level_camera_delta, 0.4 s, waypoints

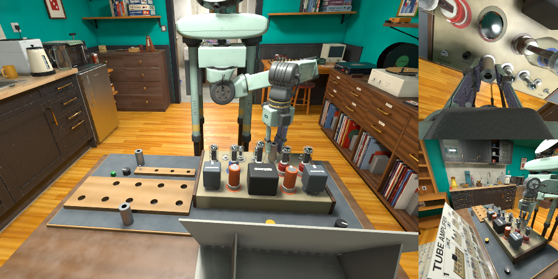R 213 392 653, 0 100 0, -95 0 -31, 27. Base. Camera 514, -1 48 88, 100 2 0

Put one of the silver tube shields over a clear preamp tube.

R500505500500500500473 B500500500
